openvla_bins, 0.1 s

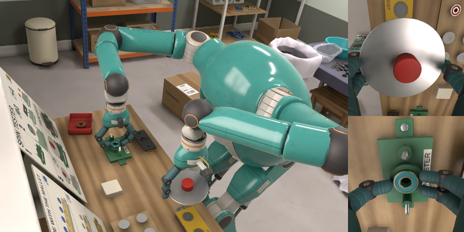R -200 98 1185, -11 82 56, 87 -19 45, 35, tips 0 -27 129, 12 25 131, -12 26 131. L 31 189 919, -10 82 56, -88 18 -43, 93, tips 0 58 146, 12 -54 147, -12 -51 148. Base. Camera 797, 10 -82 -56

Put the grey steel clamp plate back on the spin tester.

134 120 126 128 128 128 102 128 126 129 128 130 129 128 130 129 128 128 128 128 128 128 158 128 128 128 128 128 128 128 128 128 128 128 128
